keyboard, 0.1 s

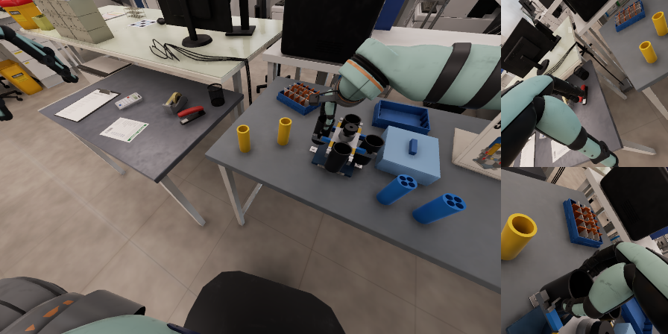R 194 313 385, 3 100 0, 14 0 99, 38, tips 13 13 104, 18 64 105, 3 65 106. L -315 115 232, 0 100 0, -26 0 -96, 81, tips 13 10 103, 18 -89 104, 3 -90 105. Base. Camera 438, -4 80 59, 100 5 0

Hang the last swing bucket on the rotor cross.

R> f6 x15
